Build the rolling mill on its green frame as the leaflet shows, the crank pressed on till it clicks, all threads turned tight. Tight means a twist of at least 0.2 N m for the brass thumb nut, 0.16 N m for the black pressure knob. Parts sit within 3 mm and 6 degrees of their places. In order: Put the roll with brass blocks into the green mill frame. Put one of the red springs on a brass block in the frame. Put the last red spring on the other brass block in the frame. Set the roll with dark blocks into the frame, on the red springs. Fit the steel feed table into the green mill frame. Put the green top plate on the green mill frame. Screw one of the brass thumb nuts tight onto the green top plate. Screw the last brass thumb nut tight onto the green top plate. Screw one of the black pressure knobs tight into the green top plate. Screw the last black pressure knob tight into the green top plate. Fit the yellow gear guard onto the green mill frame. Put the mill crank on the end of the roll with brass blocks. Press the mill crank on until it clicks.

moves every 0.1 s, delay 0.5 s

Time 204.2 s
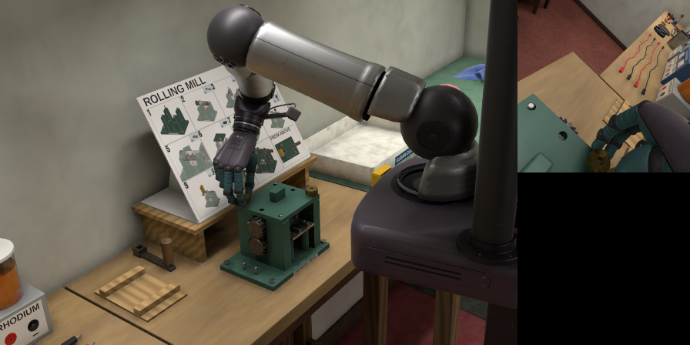C525 R473665566500600500451500413020t515528624i524564625m507563625r490540565l479539559e479568518

R501500499500559500500t502510497i499493498m500495498r500500497l500500498
R501500499500566500500t502509497i499494498m500496498l500500498
R501499499501568500500t503511497m500495498r500501498l500500498
R501499499501569500500t503513496i498494498l500501498e499477455
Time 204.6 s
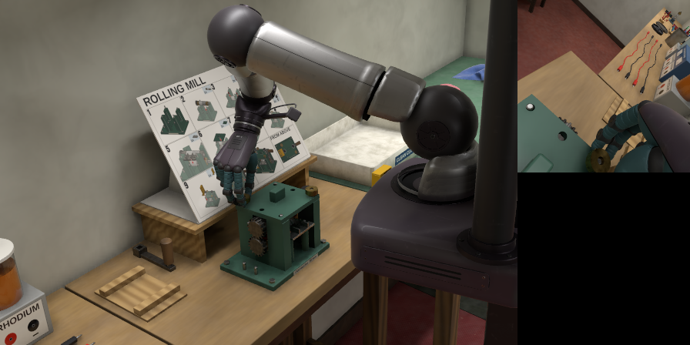C525 R473665566500600500443500418019t515529624i524564626m506563625r490540561l479540555e480566518

R501499499501569500500t503514496r499501499
R501499498500569500500r499501499e500483444
R501499498500569500500l500501499
R500499498501569500500r500501499
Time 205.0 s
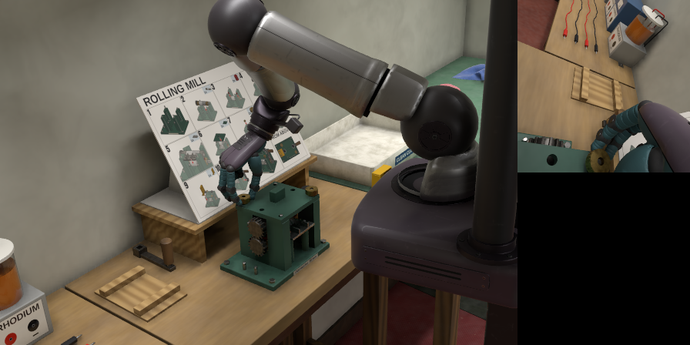C525 R473666566500600500404500473019t514528624i524563625m506562625r490540558l479540553e481559510

R500499499501569500500
R500499499501569500500
R499499500501569500500
R499499500501569500500
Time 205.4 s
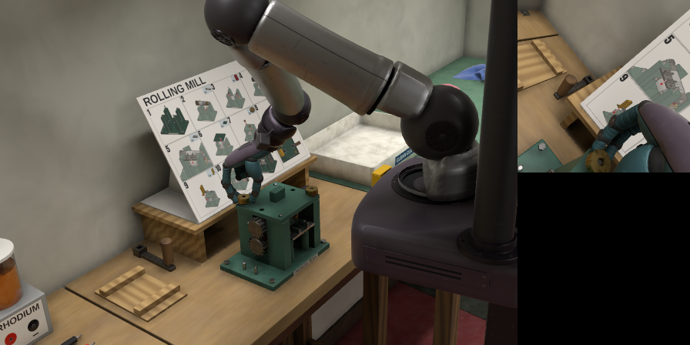C525 R473666566500600499415501553019t515528624i523563625m506562625r490541557l478541551e481552492

R499499500500569499500e500501525
R499499500499569500500
R499499500499569500500
R499499500499569500500
